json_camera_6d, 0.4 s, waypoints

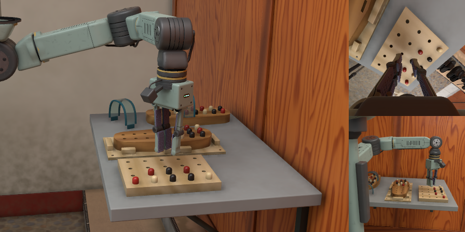R -11 63 1129, -3 96 29, 76 21 -61, 24. Camera 465, 3 -96 -29
{"arm": {"position": [-0.011, 0.063, 1.129], "rotation": [0.646, -0.202, 0.736, 0.762, 0.215, -0.611], "gripper": 0.024}}

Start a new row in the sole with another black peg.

{"arm": {"position": [-0.010, 0.087, 1.111], "rotation": [0.708, -0.185, 0.681, 0.705, 0.219, -0.674], "gripper": 0.024}}
